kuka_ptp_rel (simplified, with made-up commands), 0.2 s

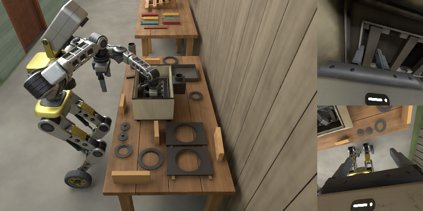R joints 153 49 -118 108 -47 100 -128, 337 -222 420, 0 0 -100, 0 -100 0, 110. L joints 83 -5 -90 41 -96 86 47, 554 -14 108, 0 2 -100, -1 100 2, 35. Torso joints 308. Base. Camera 590 -1090 1065, 0 73 -68, 100 0 -1

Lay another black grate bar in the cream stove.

L: GRIP(40.7)
